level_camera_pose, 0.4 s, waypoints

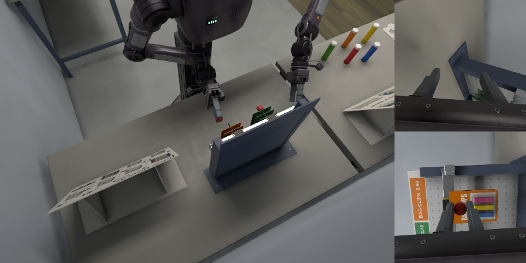R 78 838 470, 21 -2 -98, -4 100 -3, 21. L 417 913 598, -8 55 -83, -3 -83 -55, 70. Base. Camera 1828, 0 90 44, 100 0 0
R520709367521498402496600497021 L604728400492555417497417445070 B500500500

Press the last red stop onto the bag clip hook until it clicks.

R524706367514493401503600493016
